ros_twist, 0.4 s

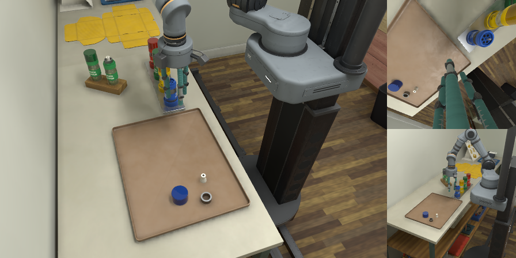R 405 -23 147, 0 -1 -100, 1 -100 1, 48. Base. Camera 588 718 766, -21 -67 -71, -95 31 0

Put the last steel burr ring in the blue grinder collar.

twist: {linear: {x: 0.008, y: 0.233, z: -0.055}, angular: {x: 0.00, y: 0.00, z: 0.00}}
gripper: {position: 0.048}
cmd_vel: {linear: {x: 0.000, y: 0.000}, angular: {z: 0.000}}
